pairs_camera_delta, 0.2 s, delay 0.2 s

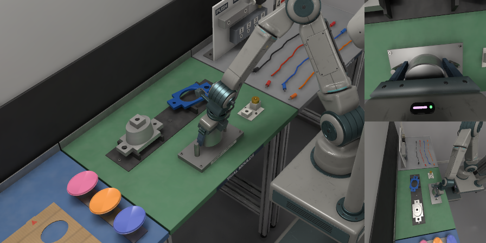R 94 44 1761, -14 57 81, 68 -54 50, 90. Base. Camera 1307, -6 -72 -69

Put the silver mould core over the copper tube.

position x=+2 y=+16 z=+14 grip=-10
